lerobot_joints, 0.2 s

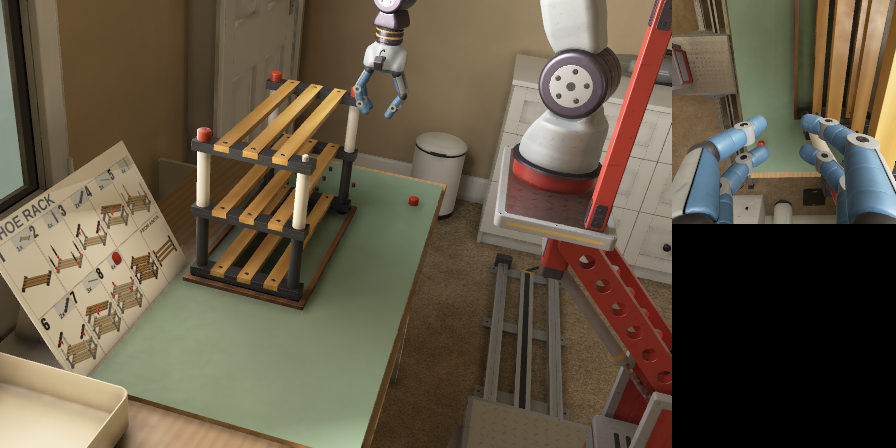R joints 18 21 130 0 30 -18, 559 -125 330, 0 0 -100, 100 0 0, 34, tips 18 -25 147, 18 25 147, -18 25 147, -18 -25 147. Torso joints 573. Base. Camera 331 1356 855, 17 -86 -49, -96 -25 11
{"j1.pos": 17.8, "j2.pos": 20.5, "j3.pos": 129.6, "j4.pos": 0.1, "j5.pos": 30.1, "j6.pos": -17.6, "grip.pos": 27, "thumb_x.pos": 18.3, "thumb_y.pos": -25.1, "thumb_z.pos": 146.9, "index_x.pos": 18.4, "index_y.pos": 25.0, "index_z.pos": 146.5, "middle_x.pos": -18.4, "middle_y.pos": 24.5, "middle_z.pos": 146.7, "ring_x.pos": -18.4, "ring_y.pos": -24.8, "ring_z.pos": 146.7, "t1.pos": 573.0, "forward.pos": 0.0, "left.pos": 0.0, "turn_left.pos": 0.0}

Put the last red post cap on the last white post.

{"j1.pos": 24.7, "j2.pos": 22.4, "j3.pos": 131.1, "j4.pos": -0.8, "j5.pos": 26.7, "j6.pos": -23.7, "grip.pos": 27, "thumb_x.pos": 18.3, "thumb_y.pos": -25.2, "thumb_z.pos": 146.8, "index_x.pos": 18.4, "index_y.pos": 25.5, "index_z.pos": 146.8, "middle_x.pos": -18.4, "middle_y.pos": 25.4, "middle_z.pos": 146.6, "ring_x.pos": -18.4, "ring_y.pos": -25.1, "ring_z.pos": 146.7, "t1.pos": 573.0, "forward.pos": 0.0, "left.pos": -0.2, "turn_left.pos": 0.0}
